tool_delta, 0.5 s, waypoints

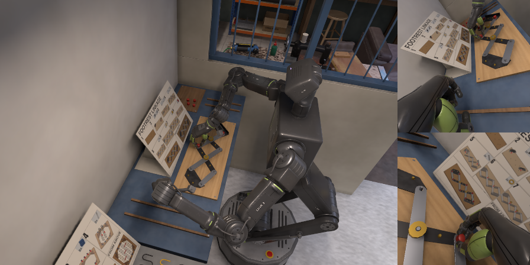R 46 1116 1005, 0 100 0, -99 0 -11, 8, tips 15 35 124, 24 58 125, 6 57 125, -10 43 56, -22 42 51. L -88 1030 629, 0 100 0, 17 0 -99, 18, tips 17 -24 106, 17 -70 108, 6 -43 74, -10 -40 66, -21 -39 60. Base. Camera 1950, 3 71 70, 100 -4 0

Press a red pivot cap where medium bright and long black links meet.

R499500500501500500492t502522491i498490496m500490495r500499500l500500500 L499499500500500500501t500501500i500499500m500500500r500500500l500500500 B500500500
